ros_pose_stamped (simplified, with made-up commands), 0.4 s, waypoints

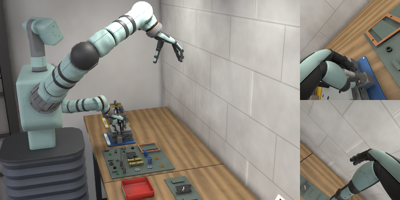R 483 -283 1465, 0 0 -100, 100 0 0, 81, tips 13 -10 103, 18 89 104, 3 90 105. L 363 289 962, 0 0 -100, -97 -26 0, 12, tips 14 -25 104, 20 -50 105, 5 -50 105. Base. Camera 86 -1639 1756, 22 93 -30, 97 -24 -3
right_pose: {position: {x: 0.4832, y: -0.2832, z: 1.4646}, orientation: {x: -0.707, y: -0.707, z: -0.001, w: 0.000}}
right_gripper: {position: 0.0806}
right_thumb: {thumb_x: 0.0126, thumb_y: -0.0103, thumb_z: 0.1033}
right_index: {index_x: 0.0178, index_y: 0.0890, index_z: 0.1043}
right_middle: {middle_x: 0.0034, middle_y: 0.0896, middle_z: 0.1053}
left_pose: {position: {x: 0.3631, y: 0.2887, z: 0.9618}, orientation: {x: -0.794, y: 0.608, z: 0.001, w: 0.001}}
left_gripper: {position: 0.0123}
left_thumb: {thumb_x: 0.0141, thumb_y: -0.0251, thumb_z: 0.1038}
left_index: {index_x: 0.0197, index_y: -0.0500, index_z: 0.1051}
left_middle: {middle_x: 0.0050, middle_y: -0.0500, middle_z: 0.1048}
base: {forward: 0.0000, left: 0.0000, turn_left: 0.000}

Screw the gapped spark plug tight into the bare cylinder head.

right_pose: {position: {x: 0.4842, y: -0.2825, z: 1.4641}, orientation: {x: -0.707, y: -0.707, z: -0.001, w: 0.000}}
left_pose: {position: {x: 0.3623, y: 0.2889, z: 0.9619}, orientation: {x: -0.449, y: 0.894, z: 0.001, w: -0.004}}
left_gripper: {position: 0.0000}
left_thumb: {thumb_x: 0.0128, thumb_y: -0.0366, thumb_z: 0.1009}
left_index: {index_x: 0.0186, index_y: -0.0448, index_z: 0.1030}
left_middle: {middle_x: 0.0050, middle_y: -0.0437, middle_z: 0.1025}
